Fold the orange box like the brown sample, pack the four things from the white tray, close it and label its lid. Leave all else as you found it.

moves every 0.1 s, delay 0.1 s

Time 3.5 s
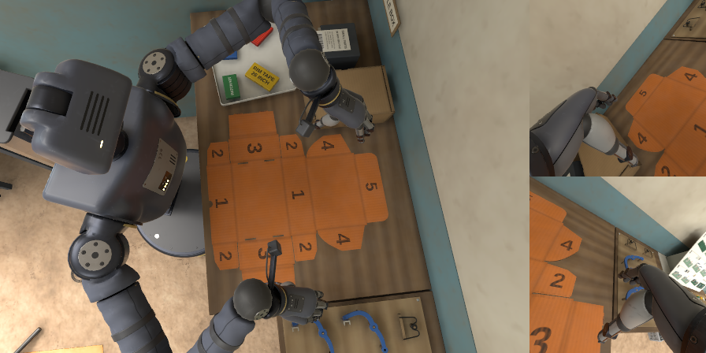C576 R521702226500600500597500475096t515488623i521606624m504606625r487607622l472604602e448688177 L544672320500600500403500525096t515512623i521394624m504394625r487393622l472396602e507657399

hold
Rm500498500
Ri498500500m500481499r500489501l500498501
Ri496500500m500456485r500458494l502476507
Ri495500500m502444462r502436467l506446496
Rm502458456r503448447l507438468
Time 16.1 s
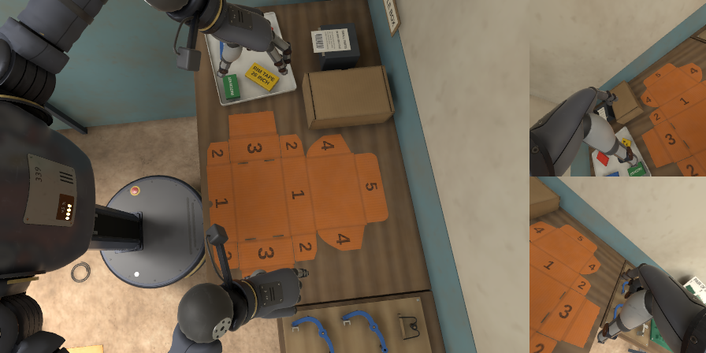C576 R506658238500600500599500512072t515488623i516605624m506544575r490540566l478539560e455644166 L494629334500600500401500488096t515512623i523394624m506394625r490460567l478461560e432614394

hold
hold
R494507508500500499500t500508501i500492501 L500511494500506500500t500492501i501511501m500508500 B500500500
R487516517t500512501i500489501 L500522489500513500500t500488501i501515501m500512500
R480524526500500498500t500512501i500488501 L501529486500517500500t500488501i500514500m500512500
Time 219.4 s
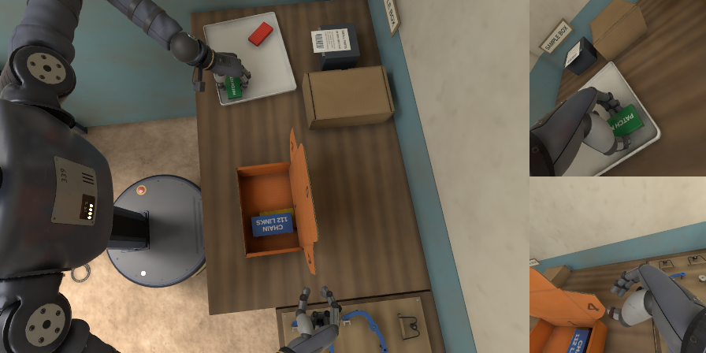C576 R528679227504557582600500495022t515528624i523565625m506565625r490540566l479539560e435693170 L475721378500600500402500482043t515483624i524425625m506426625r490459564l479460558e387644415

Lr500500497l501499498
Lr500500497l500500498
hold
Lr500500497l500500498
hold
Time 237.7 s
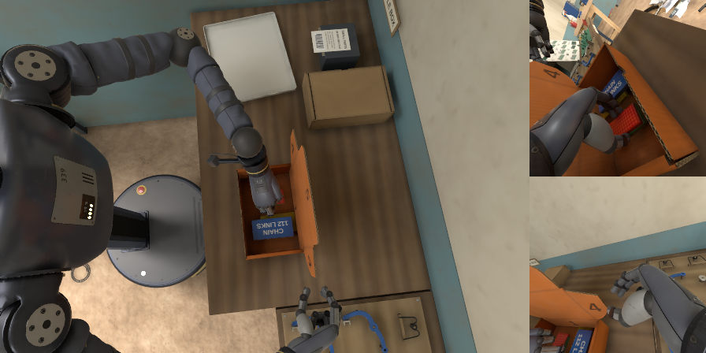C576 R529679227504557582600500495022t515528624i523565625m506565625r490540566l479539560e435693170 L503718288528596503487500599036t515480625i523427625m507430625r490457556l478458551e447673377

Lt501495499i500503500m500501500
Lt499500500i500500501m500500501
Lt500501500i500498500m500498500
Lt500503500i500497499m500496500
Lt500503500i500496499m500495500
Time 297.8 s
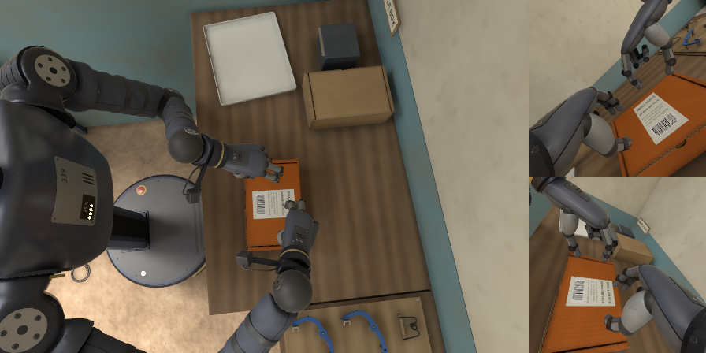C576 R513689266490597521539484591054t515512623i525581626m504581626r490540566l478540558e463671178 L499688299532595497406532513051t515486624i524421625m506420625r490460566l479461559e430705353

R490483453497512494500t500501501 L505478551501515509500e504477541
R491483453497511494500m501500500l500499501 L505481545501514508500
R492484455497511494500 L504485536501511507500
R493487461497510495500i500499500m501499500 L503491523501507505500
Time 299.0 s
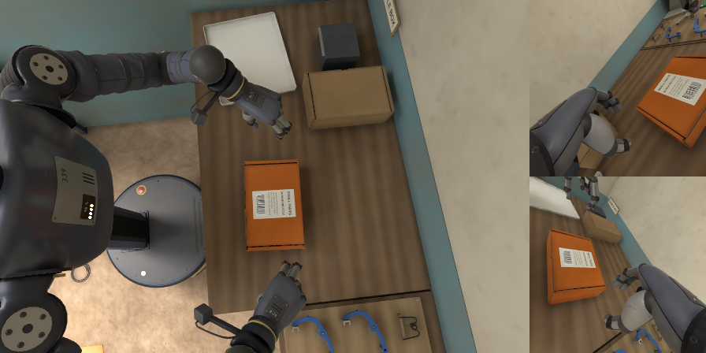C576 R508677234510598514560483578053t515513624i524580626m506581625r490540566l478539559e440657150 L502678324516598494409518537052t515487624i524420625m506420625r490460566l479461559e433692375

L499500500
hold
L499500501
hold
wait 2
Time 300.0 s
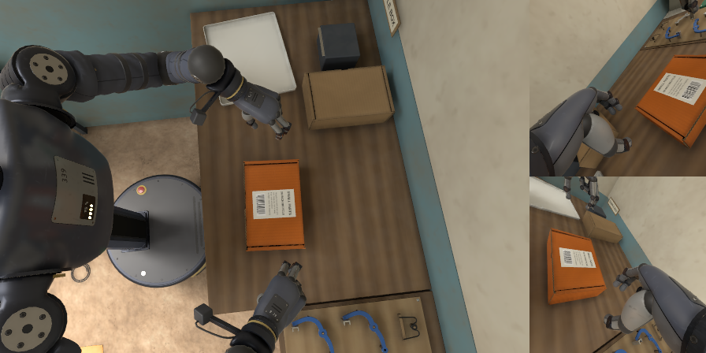C576 R508677234510598514560483578053t515513624i524580626m506581625r490540566l478539559e440657151 L501678324516598494409518537052t515487624i524420625m506420625r490460566l479461559e432692375

hold
hold
hold
hold
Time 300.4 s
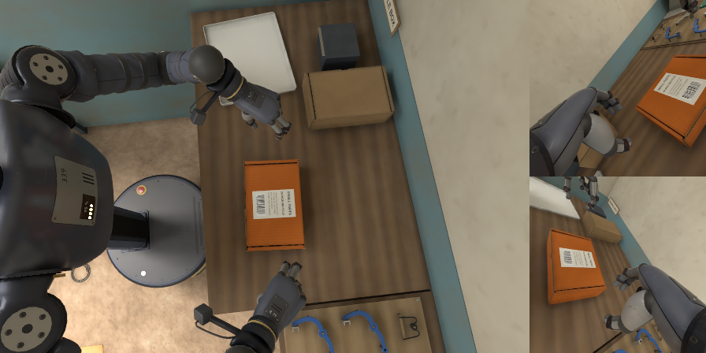C576 R508677234510598514560483578053t515513624i524580626m506581625r490540566l478539559e440657151 L501678324516598494409518537052t515487624i524420625m506420625r490460566l479461559e432692375

done
